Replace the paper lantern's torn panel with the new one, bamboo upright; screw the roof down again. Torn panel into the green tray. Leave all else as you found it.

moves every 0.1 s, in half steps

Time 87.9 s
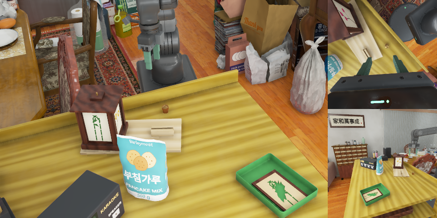C536 R484698587499600500538500592060e489616671

R543582526500514498500
R524594514500514498500
R508602503502514500500
R502602498502512500500
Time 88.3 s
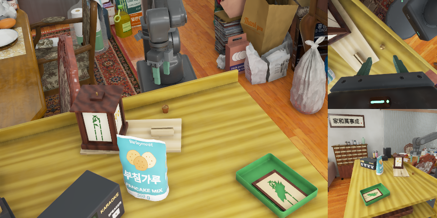C536 R489719591499600500548500588060e490616668

R500596496500510500500
R498586498498508500500
R498562498500506498500
R498538498500504498500
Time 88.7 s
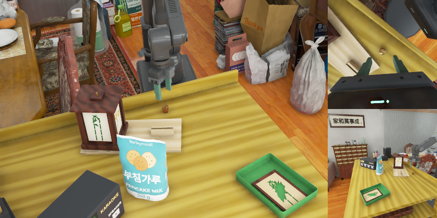C536 R489734591500600500553500585060e492617657

R498518496500502500500
hold
hold
R498502498
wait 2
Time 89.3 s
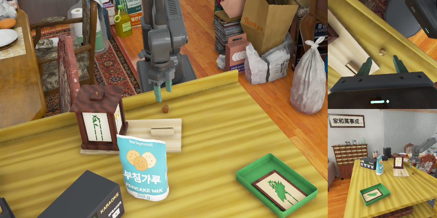C536 R489735591500600500553500585060e492617656

R498516496500500500497
R498530496
R498546496
R500558498
